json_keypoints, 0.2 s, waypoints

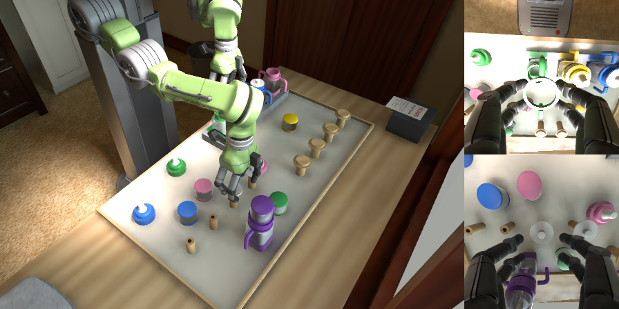R 572 -213 114, 0 0 -100, -1 100 0, 57, tips 18 -36 147, 18 37 147, -18 37 146, -18 -37 146. L 372 -10 184, 1 1 -100, -3 100 1, 43, tips 19 29 146, 18 -30 147, -18 -30 146, -18 29 146. Base. Camera 883 -626 760, -43 54 -72, 78 62 0
{"right": {"points": [572.1, -213.3, 233.6, 572.2, -251.7, 113.6, 571.4, -174.8, 113.7], "thumb": [18.1, -36.2, 146.7], "index": [18.4, 36.6, 146.6], "middle": [-18.4, 36.8, 146.3], "ring": [-18.4, -36.9, 146.5]}, "left": {"points": [370.7, -11.1, 304.3, 370.8, 21.4, 184.6, 372.8, -41.4, 184.0], "thumb": [18.7, 29.1, 146.1], "index": [18.4, -29.7, 146.6], "middle": [-18.4, -29.5, 146.3], "ring": [-18.4, 28.9, 146.3]}, "base": [0.0, 0.0, 0.000]}

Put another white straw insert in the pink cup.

{"right": {"points": [572.4, -213.2, 233.5, 572.3, -251.8, 113.5, 571.7, -174.7, 113.5], "thumb": [18.1, -36.7, 147.2], "index": [18.4, 36.9, 146.8], "middle": [-18.4, 37.0, 146.7], "ring": [-18.4, -37.1, 146.6]}, "left": {"points": [357.6, -21.7, 276.8, 357.1, 2.9, 156.9, 358.6, -45.0, 156.7], "thumb": [18.1, 15.8, 142.5], "index": [18.4, -9.3, 140.9], "middle": [-18.4, -10.3, 140.7], "ring": [-18.4, 9.8, 140.5]}}
